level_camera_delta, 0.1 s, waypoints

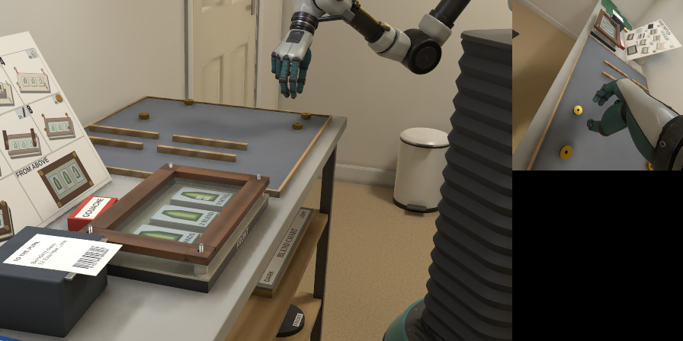R 102 335 1436, 0 100 0, -46 0 -89, 37, tips 15 21 125, 24 73 125, 6 73 125, -10 40 66, -21 39 59. Base. Camera 434, 1 35 94, 100 -3 0

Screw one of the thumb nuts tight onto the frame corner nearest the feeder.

R502510496500501501501t500500500i500501500r500500499l500500500 B500500500
